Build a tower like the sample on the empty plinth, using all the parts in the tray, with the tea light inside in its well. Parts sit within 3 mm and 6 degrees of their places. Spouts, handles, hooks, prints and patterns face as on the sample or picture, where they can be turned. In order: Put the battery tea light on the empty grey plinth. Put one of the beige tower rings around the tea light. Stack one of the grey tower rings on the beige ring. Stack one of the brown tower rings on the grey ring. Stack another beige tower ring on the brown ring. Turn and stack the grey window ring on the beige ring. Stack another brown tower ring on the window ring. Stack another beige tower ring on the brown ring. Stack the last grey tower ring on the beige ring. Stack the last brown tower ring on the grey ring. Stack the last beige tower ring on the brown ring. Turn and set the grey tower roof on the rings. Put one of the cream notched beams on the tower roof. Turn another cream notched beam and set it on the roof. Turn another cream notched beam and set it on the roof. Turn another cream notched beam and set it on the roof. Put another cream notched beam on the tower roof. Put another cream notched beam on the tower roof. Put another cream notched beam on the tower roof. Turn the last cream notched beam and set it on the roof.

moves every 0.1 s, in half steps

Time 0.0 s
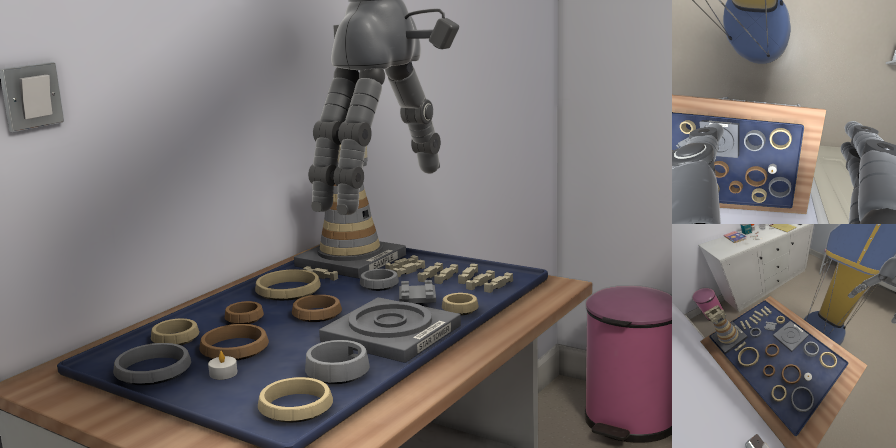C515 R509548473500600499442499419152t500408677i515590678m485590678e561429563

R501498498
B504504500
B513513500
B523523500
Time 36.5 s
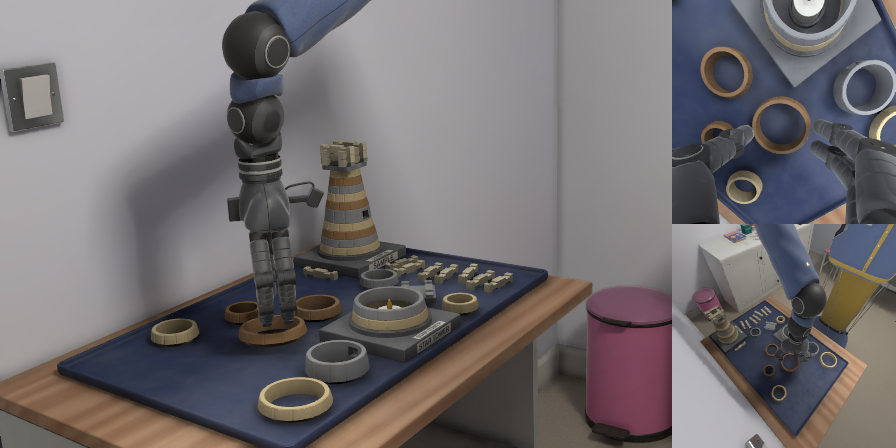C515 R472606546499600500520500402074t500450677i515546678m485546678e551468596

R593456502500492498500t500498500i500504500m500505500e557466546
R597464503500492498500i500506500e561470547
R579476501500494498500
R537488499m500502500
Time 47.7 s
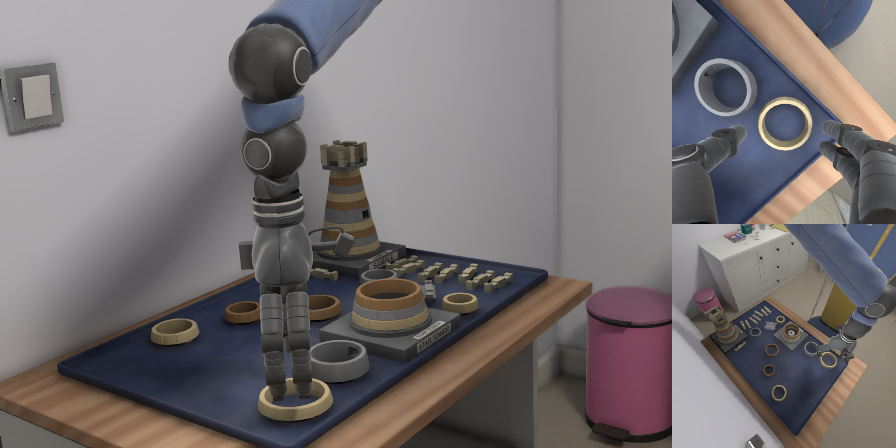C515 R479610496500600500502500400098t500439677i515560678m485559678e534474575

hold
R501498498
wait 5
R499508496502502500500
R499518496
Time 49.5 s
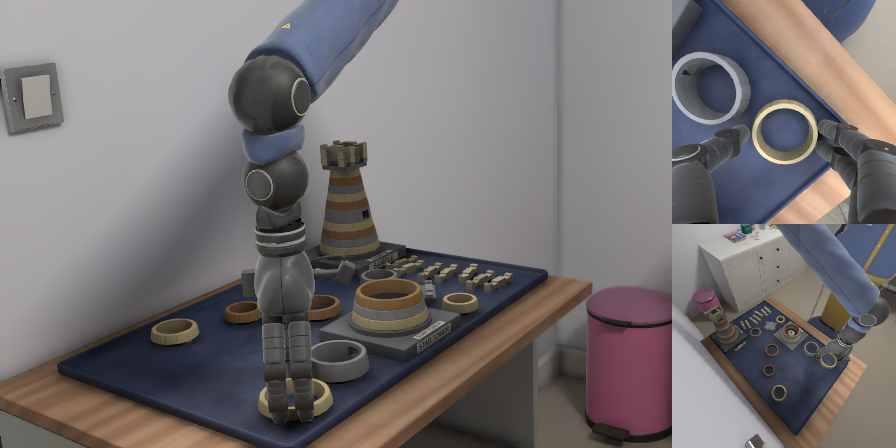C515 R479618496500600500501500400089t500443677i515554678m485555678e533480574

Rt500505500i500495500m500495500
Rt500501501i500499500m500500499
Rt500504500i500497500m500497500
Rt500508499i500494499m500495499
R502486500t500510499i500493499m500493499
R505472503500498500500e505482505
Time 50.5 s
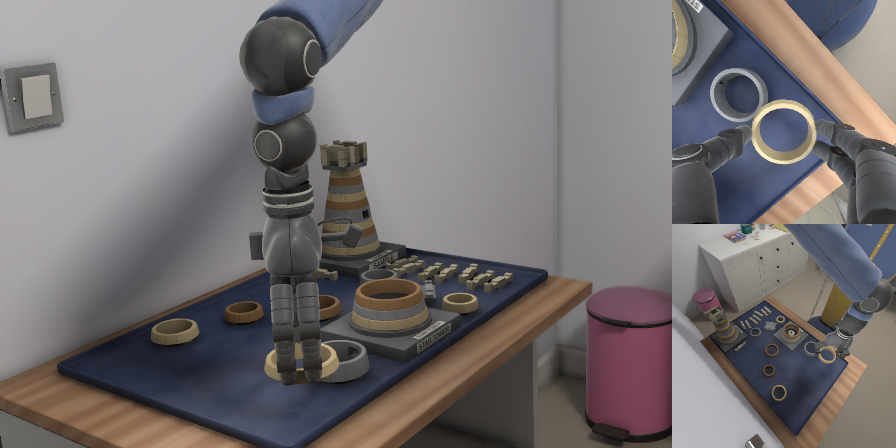C515 R483606502499600500504500400081t500447677i515550678m485550678e538470581

R542438562500492498500e556450558
R548446571500492500500e562452561
R554456577500492500500e570462565
R555464581501492498500e572470565
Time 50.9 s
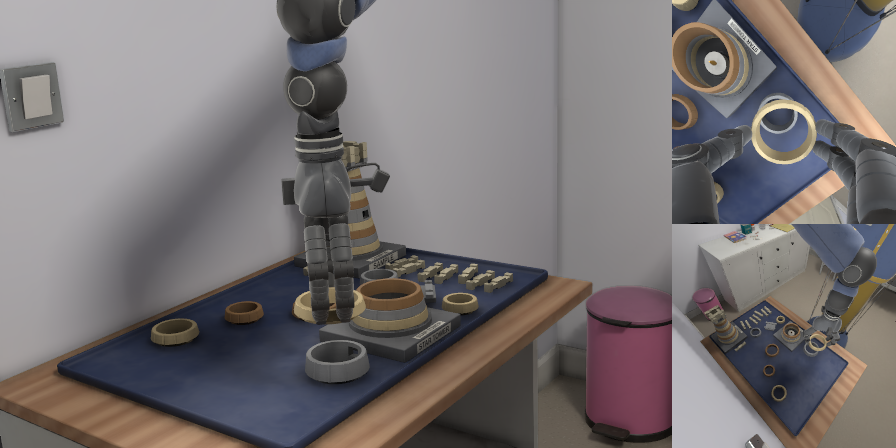C515 R493595518499600500510500400081t500447676i515550678m485550678e552459595

R555474583501492498500e573476560
R555484583500492498500e577484561
R552498578500492498500e572496557
R548510571501494498500e561506549
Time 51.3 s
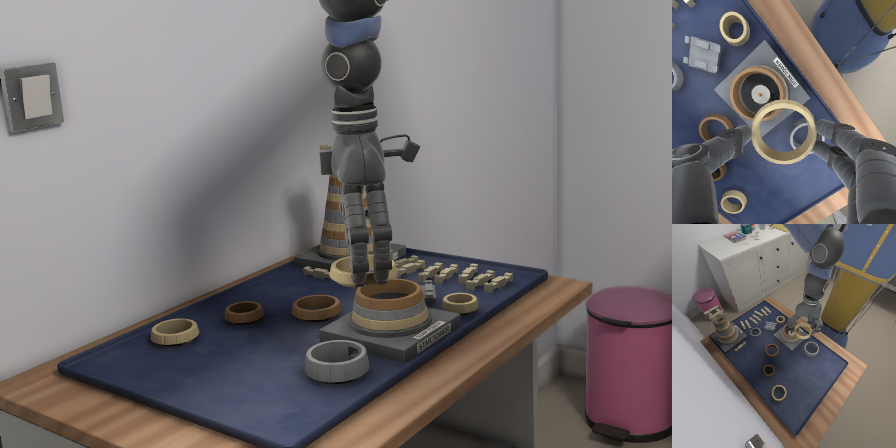C515 R503591535499600500515500401081t500447676i515550678m485550678e569455609

R541520558502496500500e548512536
R529522542502496500500
R519520526
R512516514
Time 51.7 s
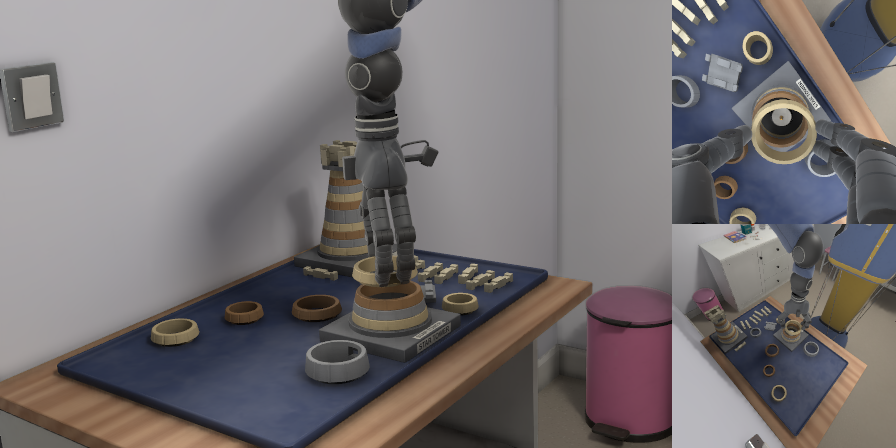C515 R511596547500600500519500402081t500447676i515550678m485550678e577458615

R505508505
hold
R500498498
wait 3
R499496496
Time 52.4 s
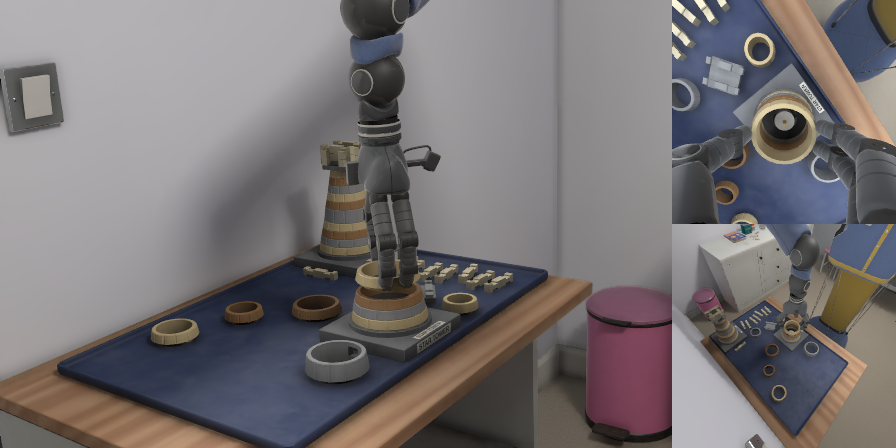C515 R512598549500600500519500402081t500447676i515550678m485550678e578459616

hold
hold
hold
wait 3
R501506496500504500500
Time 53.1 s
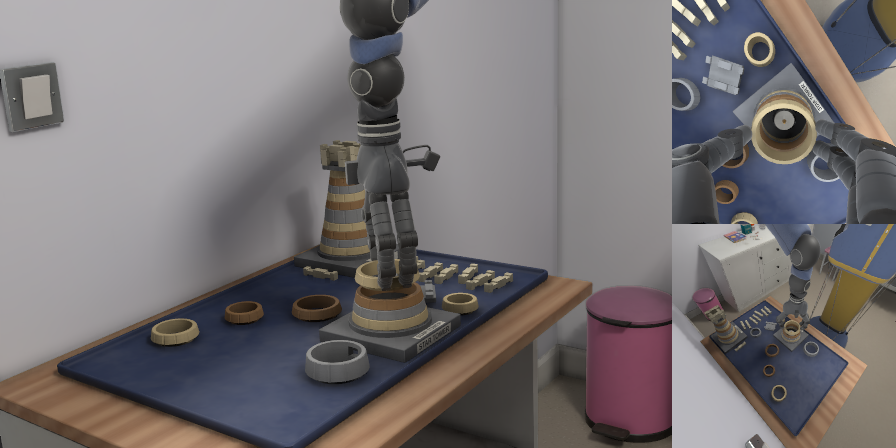C515 R512598549500600500519500402081t500447676i515550678m485550678e578459616

R501514496500506500500
R500514498500504500500
R500510498
R501508498
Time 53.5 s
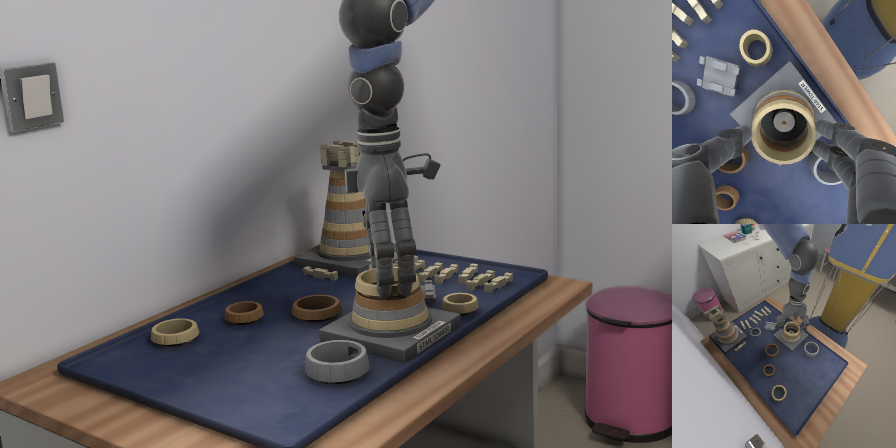C515 R512601549500600500516500401081t500447676i515550678m485550678e577461616

R501508498
hold
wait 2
Rt500507500i500493500m500494500
R501496496t500502500i500498500m500498500
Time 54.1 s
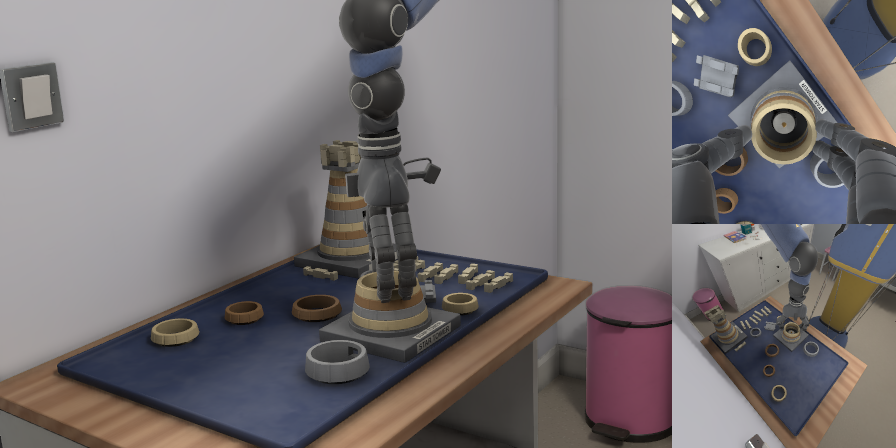C515 R512602549500600500516500401081t500447676i515550678m485550678e577462616

Rt500499500i500501500m500501500
Rt500498500i500502500m500502500
Rt500497500i500504500m500504500
Rt500496500i500505500m500505500
Rt500496500i500505500m500505500
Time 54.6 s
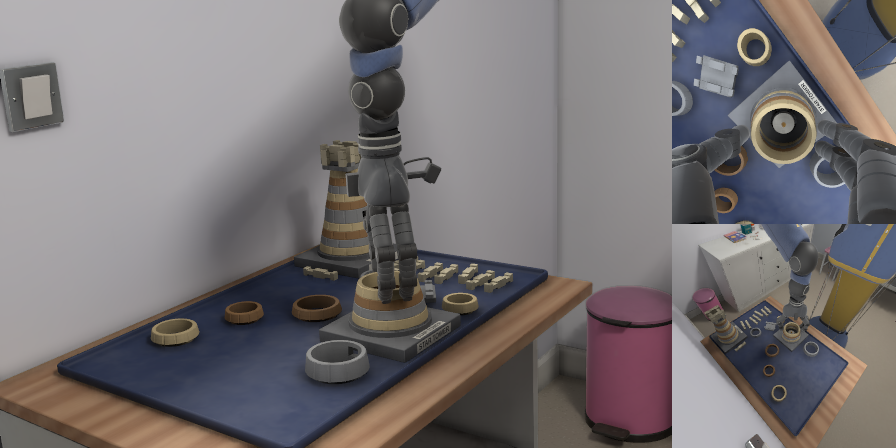C515 R512602549500600500516500401091t500442677i515555679m485556678e577462616

Rt500498500
R500496498
R499488494
R495480489500498500500
R489474480500492500500
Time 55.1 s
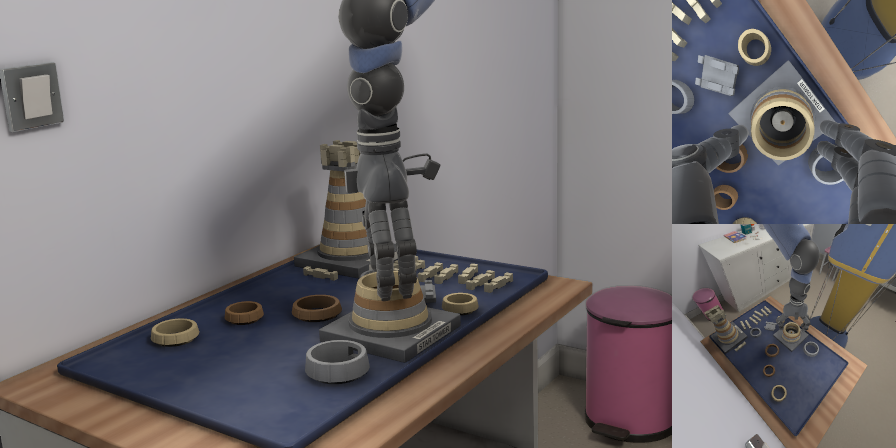C515 R511600548500600500517500401093t500441677i515557679m485557678e576461616

R483470471500488500500t500501500e481478482
R474472463500482500500t500505500i500498500m500497500
R469478458500476500500t500501500i500501500m500500499
R468492452500472500500t500503500i500498500m500498500
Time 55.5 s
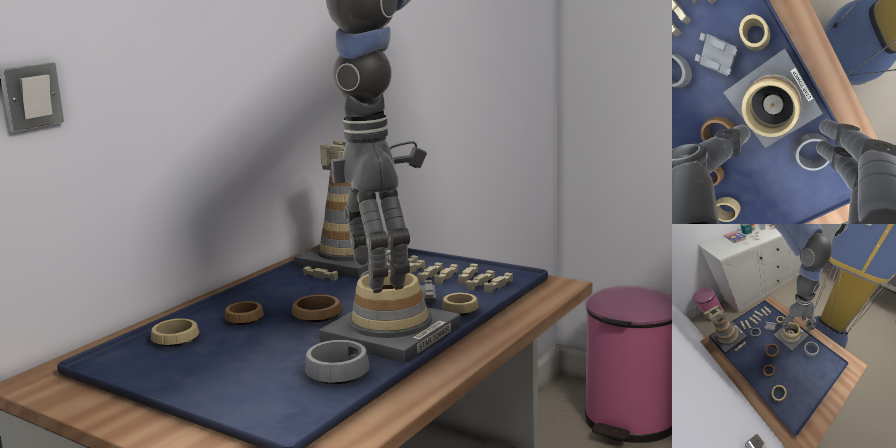C515 R507595542500600500528500404090t500444677i515556679m485556678e570456610

R467506450500468500500t500499500i500500499m500501500
R467518448500466500500e450510463
R467524448500468500500e449512461
R470530452500470500500e452520462
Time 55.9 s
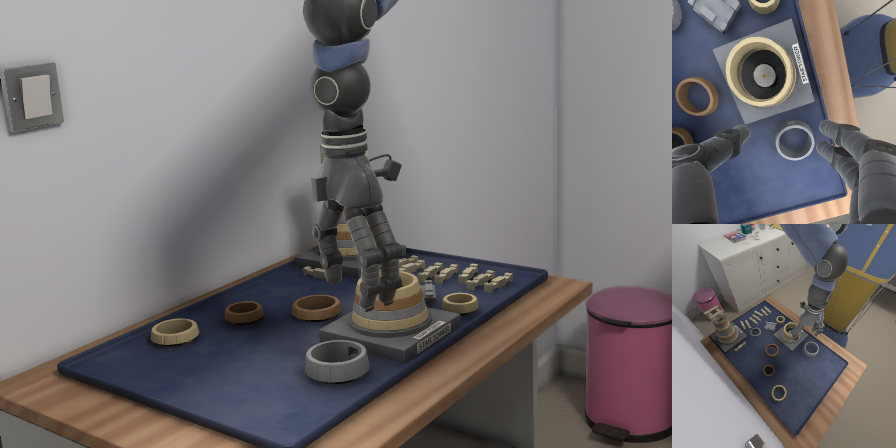C515 R500598531500600500550500414090t500443677i515556678m485556678e559458601

R471532456500470502500e456524465
R474530461500476502500e461524468
R480526468500482500500e469522475
R486520477498486500500e479518482
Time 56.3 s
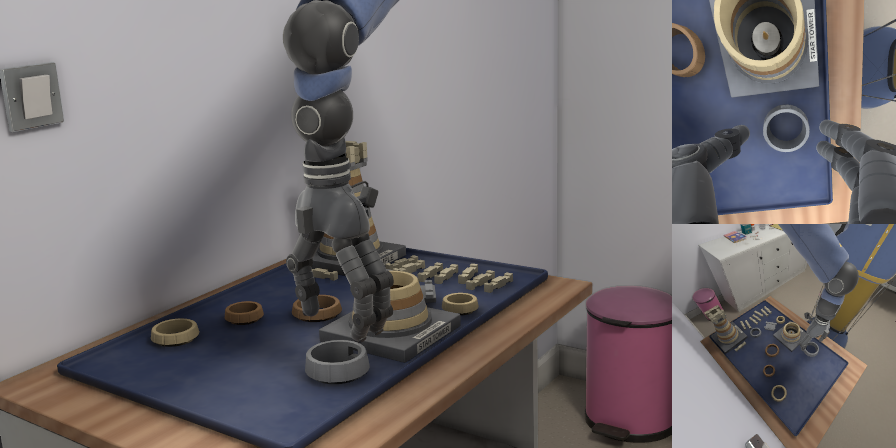C515 R494605522500600500567500425091t500443677i515556678m485556678e550462593

R490514484499492502500e487516489
R498508490500496502500
R501502496
hold
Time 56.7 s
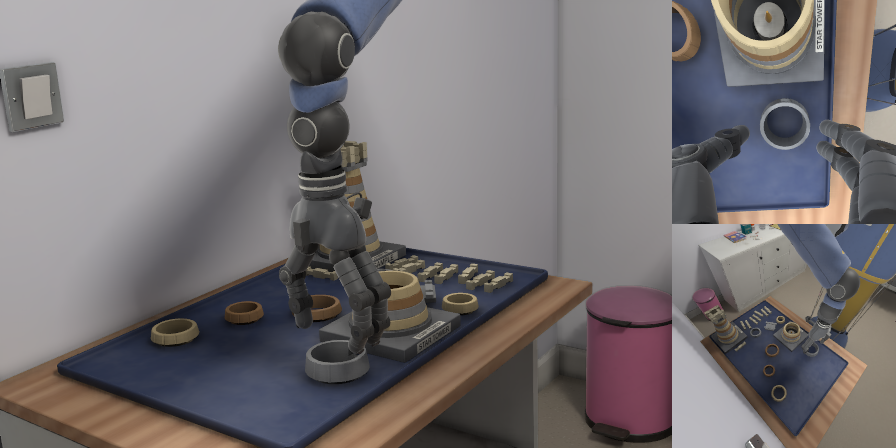C515 R492608519500600500571500430091t500443677i515556678m485556678e548463591

hold
hold
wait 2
R501508498
R501518498
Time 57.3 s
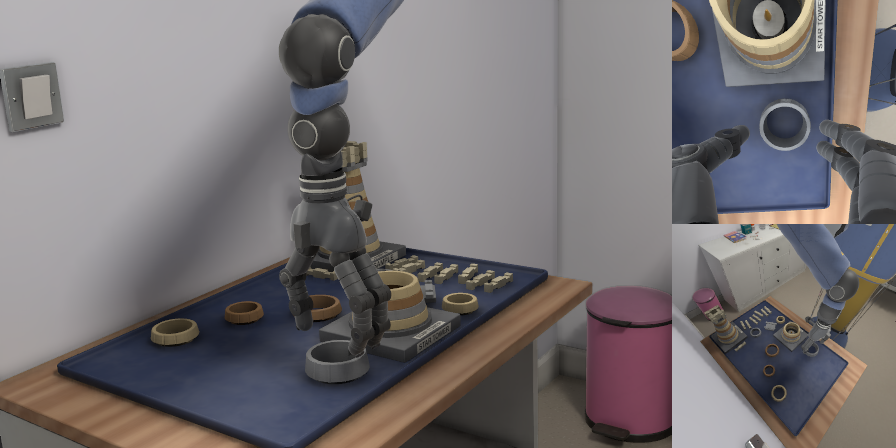C515 R492610519500600500571500429091t500443677i515556678m485556678e548464591

R501526498
R500530498
R500526498
R501518496t500504500i500495500m500496500
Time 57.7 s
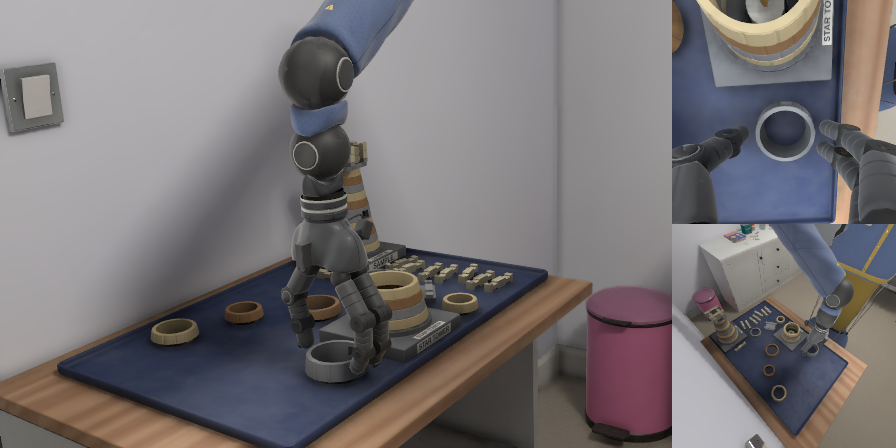C515 R492616519500600500571500429090t500443677i515556678m485556678e547469591

R501508496t500511500i500489500m500489500
Rt500503500i500497500m500497500
R501498498t500502500i500498500m500498500
Rm500499500
Rt500505500i500496500m500496500
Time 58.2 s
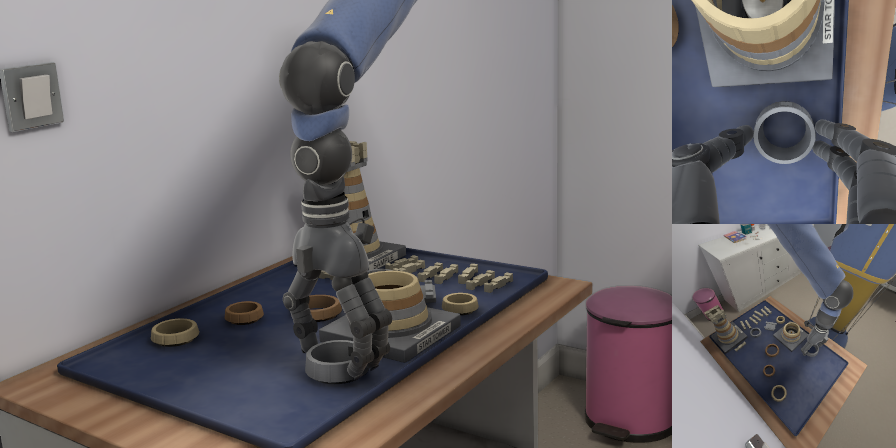C515 R492617519500600500571500429079t500449677i515550678m485550678e546470591

Rt500508499i500493500m500493499
Rt500510499i500492500m500493499
hold
R500496498500502500500t500510499i500492500m500493500
R502488500500504500500
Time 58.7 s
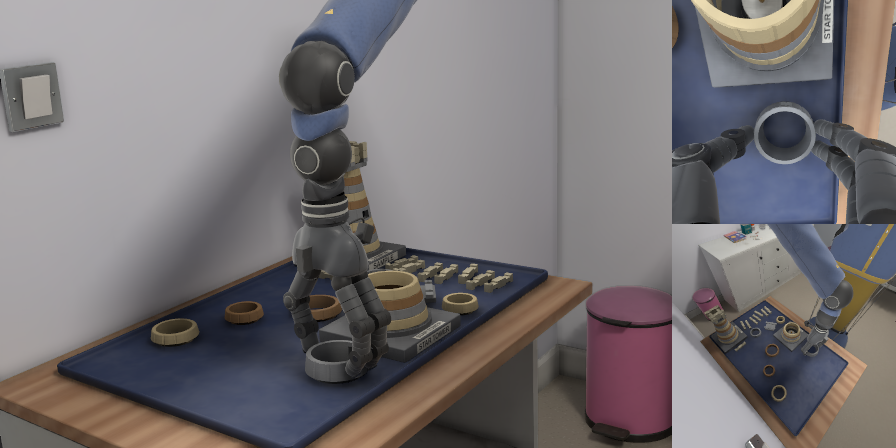C515 R492617519500600500570500429075t500451677i515548678m485548678e547470591

R505478503500508500500i500492499
R506470507500514500500
R506466509500520500500
R509460510500526500500e518480514
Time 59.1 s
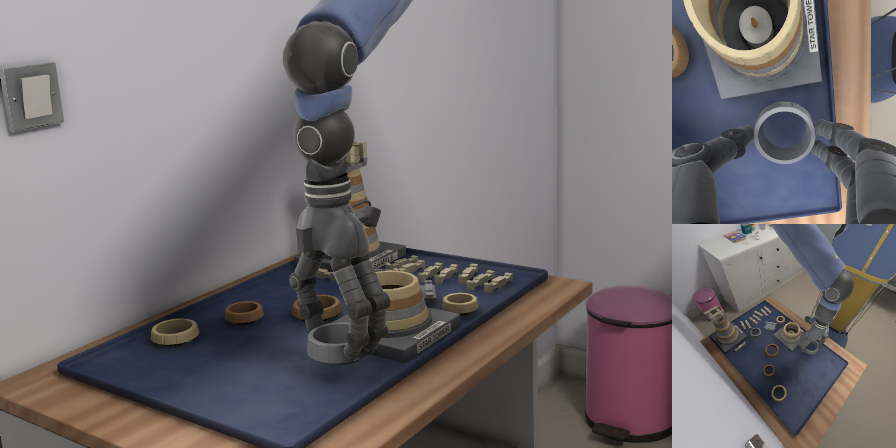C515 R493610521500600500561500421075t500451677i515548678m485548678e550467594

R511456512500530500500
R511456512502534500500
R512462514501536498500
R511464512500536498500
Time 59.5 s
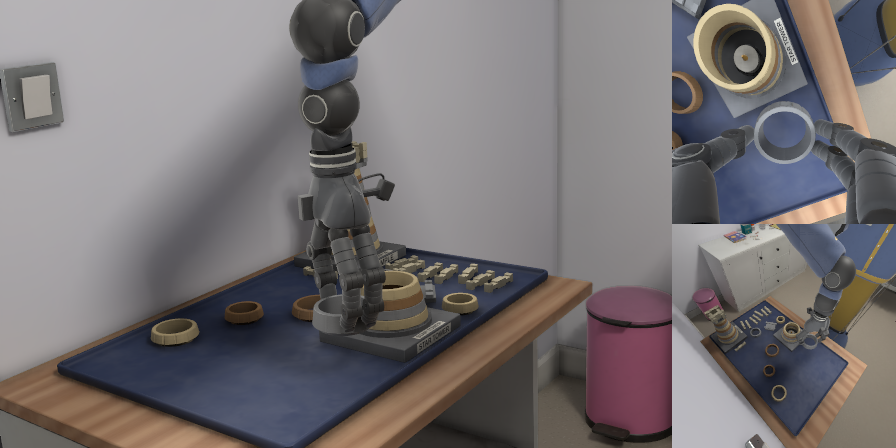C515 R496601525500600500538500407075t500451677i515548678m485548678e554463598

R509464512500536500500
R512464514500536500500e522484515
R512466514500536500500
R512468516500534500500
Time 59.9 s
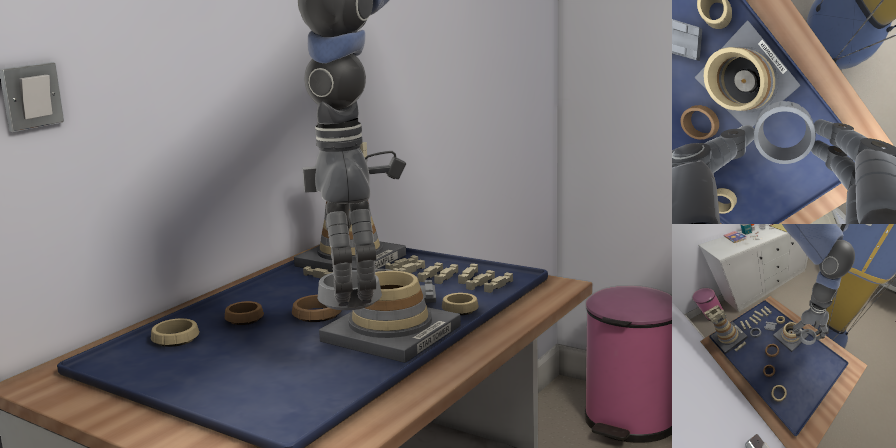C515 R498595528500600500514500401075t500451677i515548678m485548678e560460602

R515470519500534500500
R518476522502536500500
R520482524501536498500
R520486524500536498500
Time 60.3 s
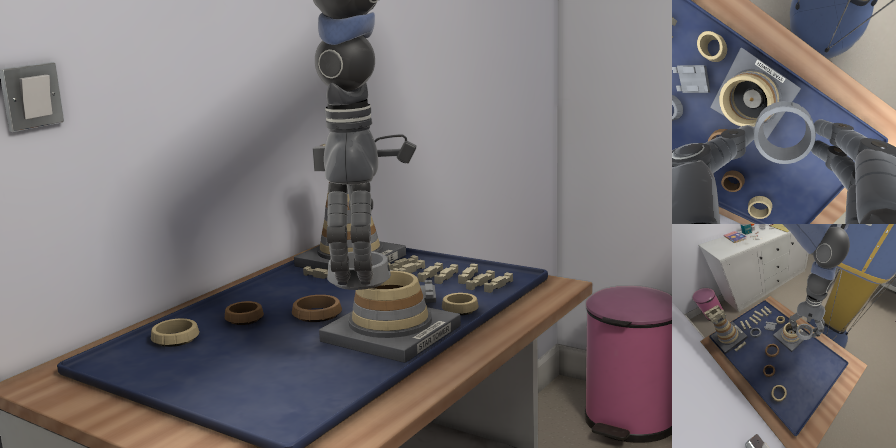C515 R502589534500600500483500401075t500451677i515548678m485548678e566459607

R521490528500536500500e533502525
R522494530500536500500
R522498530502536500500
R524504531502534500500
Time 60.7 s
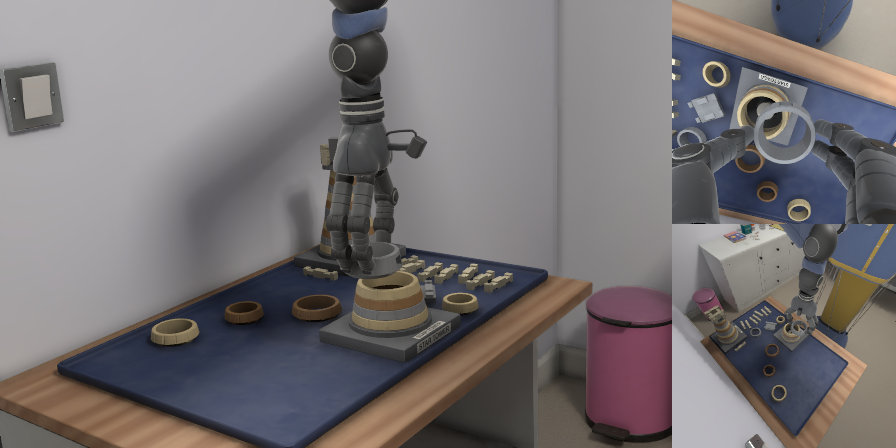C515 R507589541500600500456500410075t500451677i515548678m485548678e573459613

R524508531500532500500
R521510528500526500500
R518510522500520500500
R514508517502516500500e515508511
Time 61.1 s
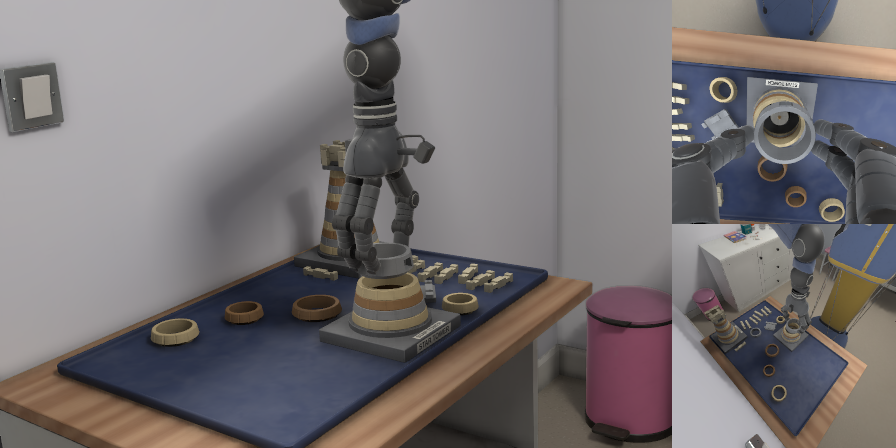C515 R511592548500600500440500420075t500451677i515548678m485548678e580463618

R511508512502510500500e513504509
R505504505500504500500
hold
hold
R499496496
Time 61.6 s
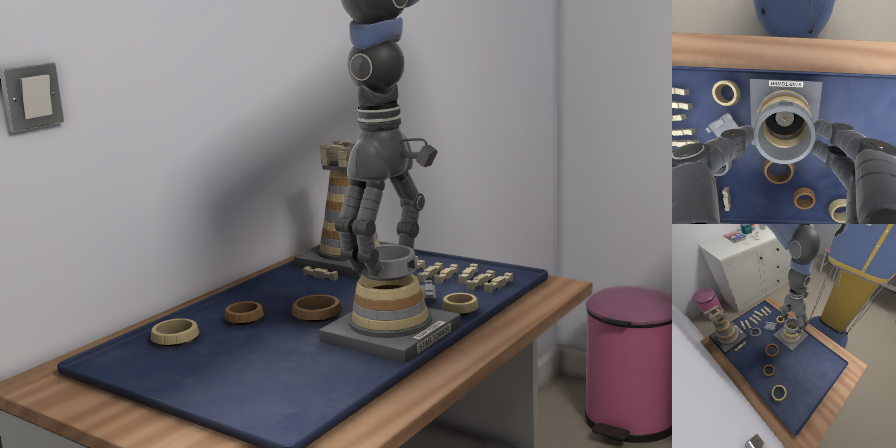C515 R512593549500600500437500422075t500451677i515548678m485548678e581463619

hold
hold
hold
hold
R500506498
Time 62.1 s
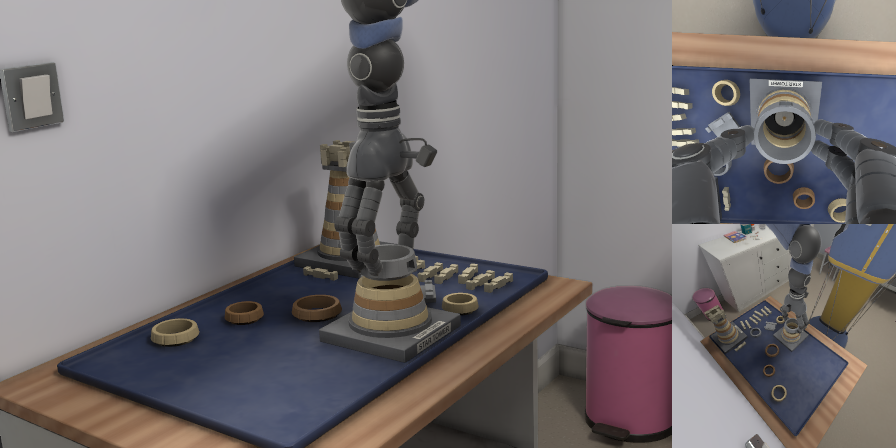C515 R512593549500600500437500422075t500451677i515548678m485548678e581463619

R499514496
R501514496
R501510498
R501508498
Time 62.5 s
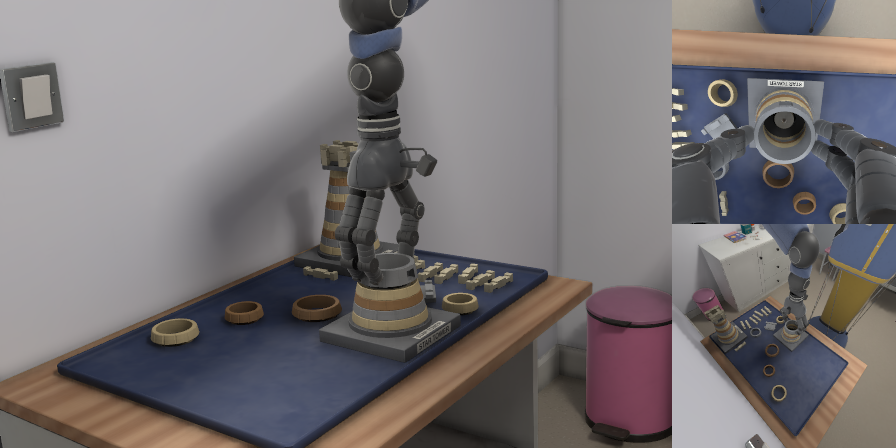C515 R512597549500600500437500422075t500451677i515548678m485548678e580466619

R501506498
R500502498
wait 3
Rt500505500i500496500m500496500
R501496498t500499500i500499500m500499500
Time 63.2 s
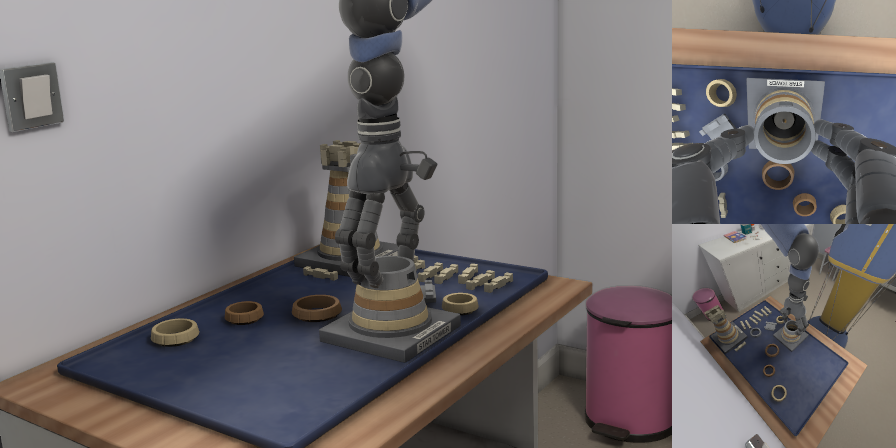C515 R512597549500600500437500422075t500451677i515548678m485548678e580467620

Rt500499500i500502500m500502500
Rt500498500i500503500m500503500
Rt500497500i500504500m500504500
Rt500496500i500504500m500505500
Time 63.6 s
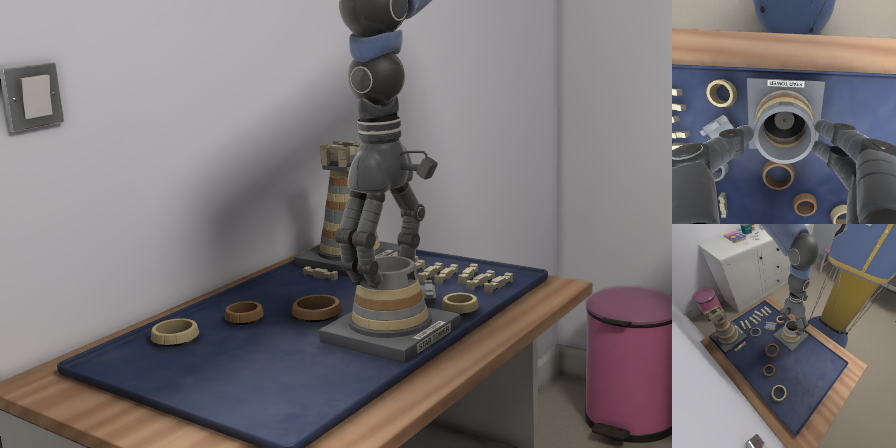C515 R512597549500600500437500422080t500448677i515551678m485550678e580466620

hold
R499496496m500502500
R498488499
R496478501
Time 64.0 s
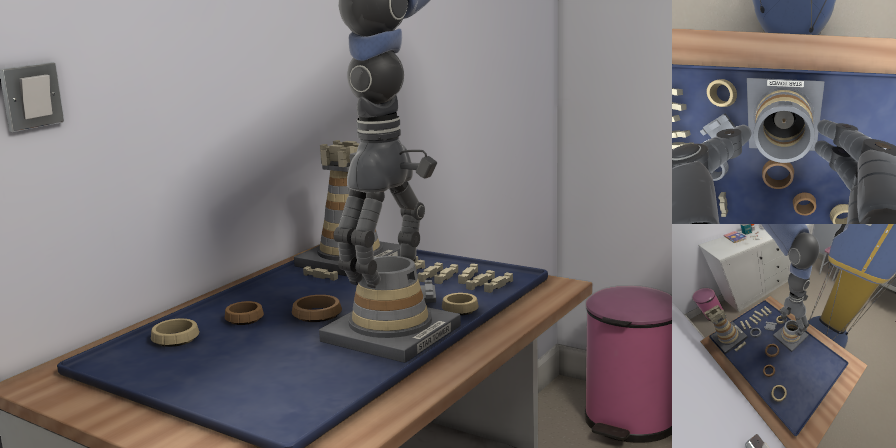C515 R512597549500600500437500422086t500445677i515553678m485554678e580466619

R486470510
R476470520t500501500i500499500e503480497
R464478531t500504500i500497500m500497500
R454490538t500501500i500499500m500500499
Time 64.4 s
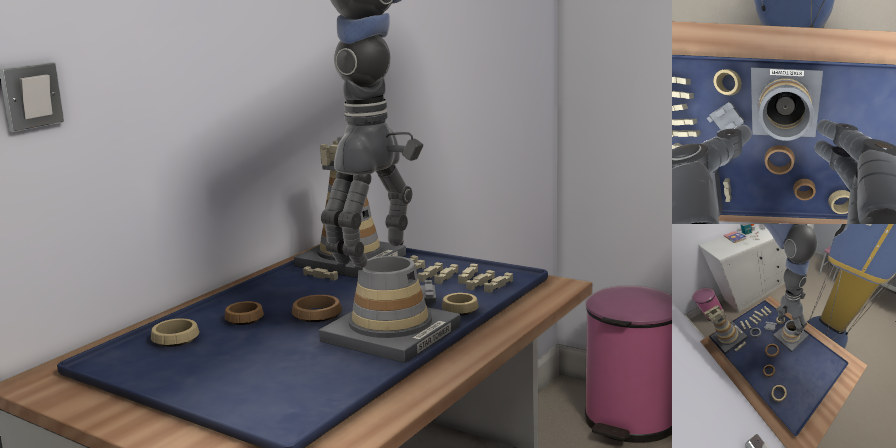C515 R506591554500600500437500422084t500446677i515552678m485553678e581462619

R444510549t500504500i500497500m500497500
R439528554t500499500i500501500m500499500e480522493
R441546552i500501500m500500501e475530492
R447556544i500501500m500501500e473542492
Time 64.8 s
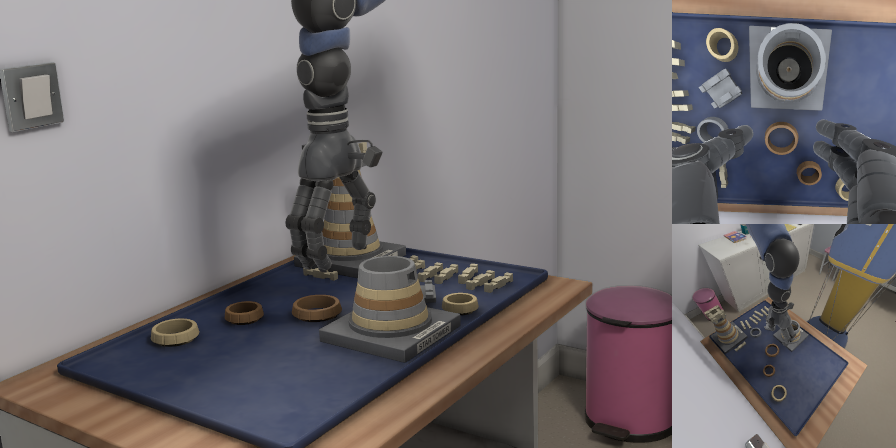C515 R493597566501600499437500422082t500447677i515552678m485552678e577466617

R460556537e475542492
R468546529
R480534517
R488522509
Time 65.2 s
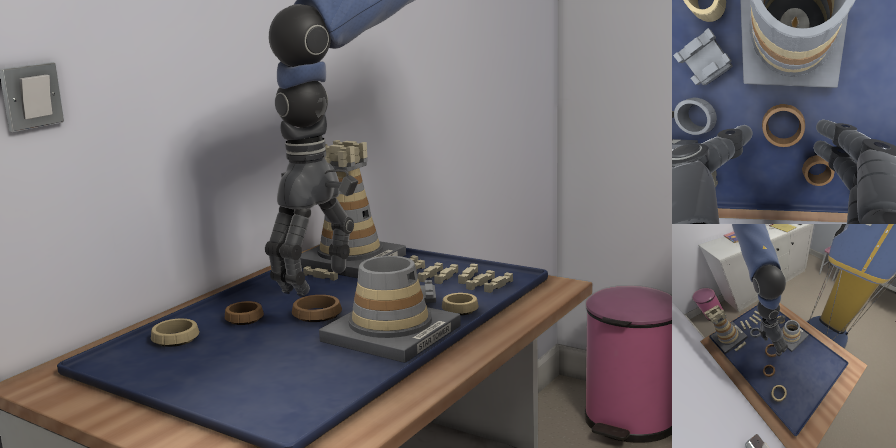C515 R485607572501600499437500422083t500447677i515552678m485552678e572473615

R495512503
hold
hold
hold
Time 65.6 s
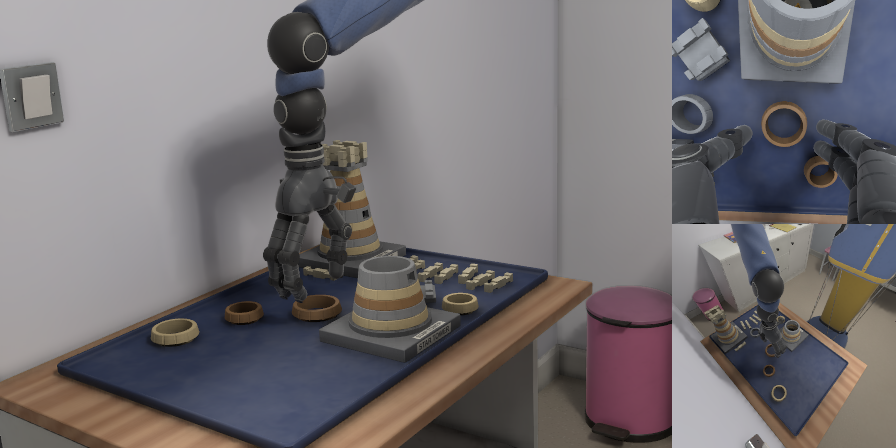C515 R484610573500600500437500422083t500447677i515552678m485552678e572474615

R501496496500502500500
hold
R500498498
hold
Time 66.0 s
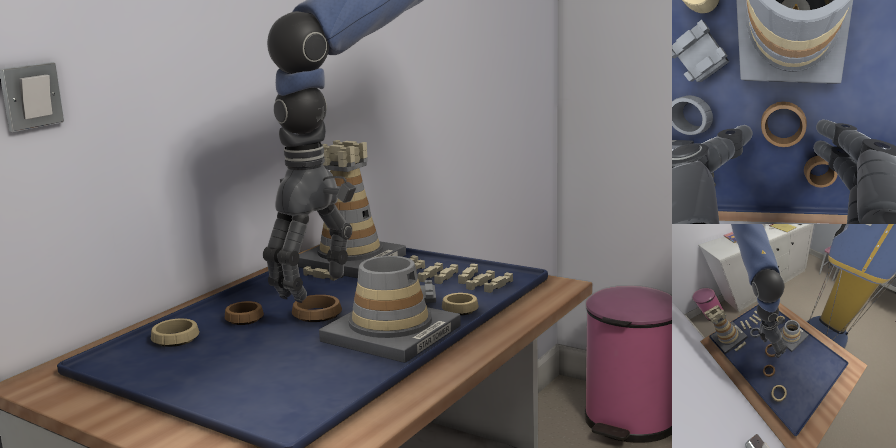C515 R484610573500600500437500423083t500447677i515552678m485552678e572475615

hold
hold
R501506498
R500518500
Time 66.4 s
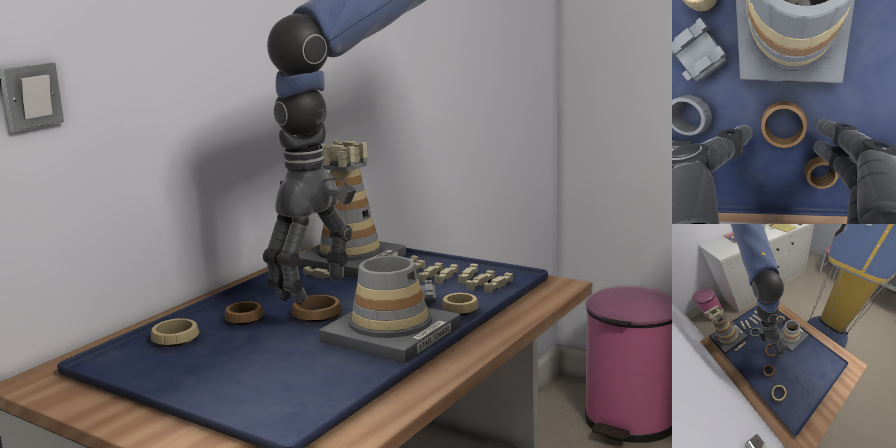C515 R484610573500600500437500423083t500447677i515552678m485552678e572475615

R500528500
R501530498
R501526498
R500516498t500504500i500496500m500496500
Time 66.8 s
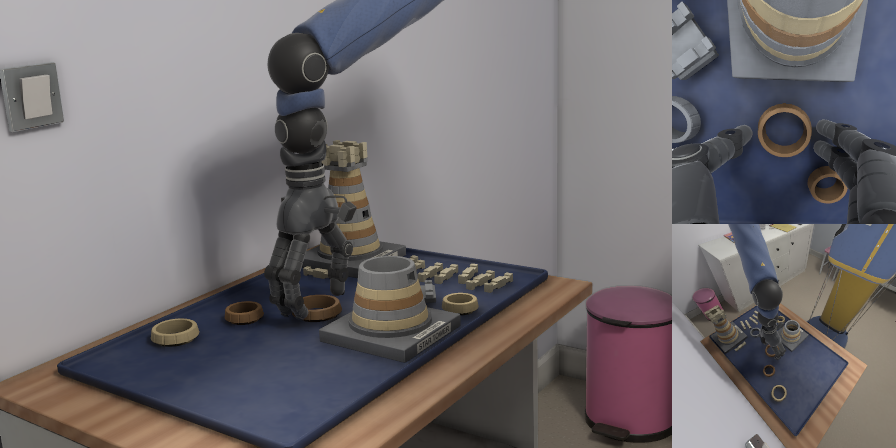C515 R484618574500600500437500423083t500447677i515552678m485552678e571480615

R501506498t500511500i500489500m500489500
R501502498t500503500i500498500m500498500e498500499
Rt500502500i500498500m500498500
Rt500501500i500499500m500499500
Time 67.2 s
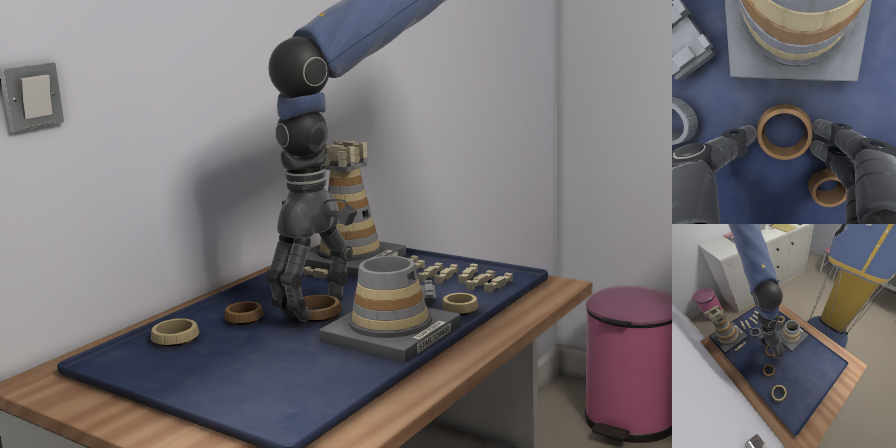C515 R484619574500600500437500423072t500452677i515547678m485547678e570480615

Rt500506500i500495500m500495500
Rt500509499i500493499m500493499
Rt500510498i500493499m500493499
Ri500493499
R501496498t500510498i500492499m500492499
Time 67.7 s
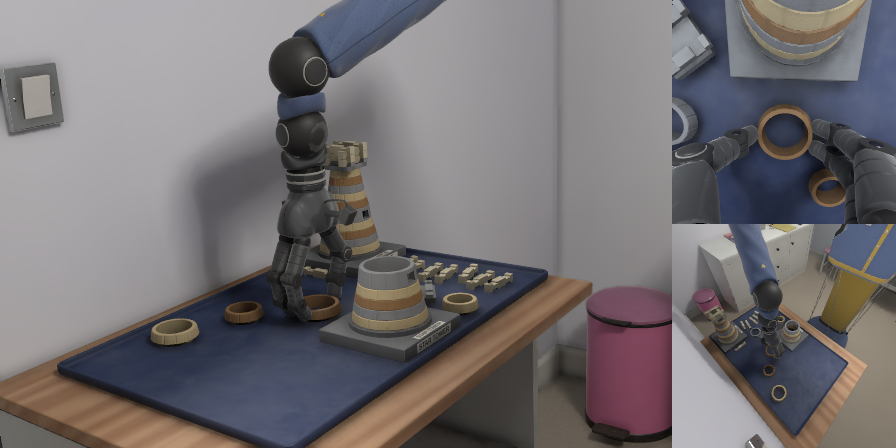C515 R484619574500600500437500423067t500455676i515544678m485544678e570480615

R503486495t500509499
R506474492
R510460489502502500500
R515448484502504500500
